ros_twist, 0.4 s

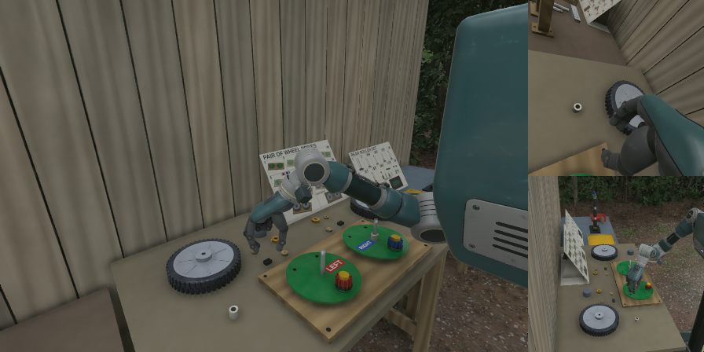R 463 51 149, 0 0 -100, 70 71 0, 39, tips 15 20 124, 24 74 126, 6 74 125, -10 40 66, -21 39 59. Base. Camera 24 367 501, 77 -56 -31, -60 -80 -5

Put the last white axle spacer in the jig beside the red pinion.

twist: {linear: {x: 0.002, y: 0.034, z: -0.003}, angular: {x: 0.00, y: 0.00, z: 0.00}}
gripper: {position: 0.039}
thumb: {thumb_x: 0.000, thumb_y: 0.000, thumb_z: 0.000}
index: {index_x: 0.000, index_y: 0.000, index_z: 0.000}
middle: {middle_x: 0.000, middle_y: 0.000, middle_z: 0.000}
ring: {ring_x: 0.000, ring_y: 0.000, ring_z: 0.000}
little: {little_x: 0.000, little_y: 0.000, little_z: 0.000}
cmd_vel: {linear: {x: 0.000, y: 0.001}, angular: {z: 0.001}}
